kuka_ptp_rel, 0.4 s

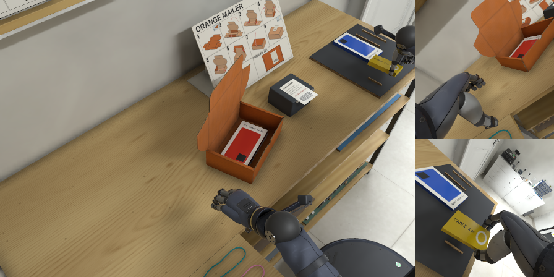R joints -31 35 36 124 8 -110 89, 231 -571 937, -1 -1 -100, -27 -96 1, 49, tips 15 11 124, 23 75 125, 7 75 125, -10 43 56, -22 42 51. L joints 4 51 -13 117 48 -50 5, 507 265 965, 22 -11 -97, -88 41 -25, 84, tips 15 3 124, 21 -96 125, 4 -96 125, -13 -97 122, -28 -96 107. Torso joints 790. Base. Camera 348 742 1855, 29 -58 -76, -89 -45 0

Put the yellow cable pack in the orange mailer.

R: PTP_REL {A1 5.62, A2 5.04, A3 -10.17, A4 6.06, A5 0.38, A6 -3.41, A7 -0.48}
R: GRIP(34.0)
L: PTP_REL {A1 0.09, A2 0.03, A3 0.02, A4 0.10, A5 0.01, A6 -0.15, A7 0.09}
L: GRIP(84.5)
SET_torso({t1 -0.9})
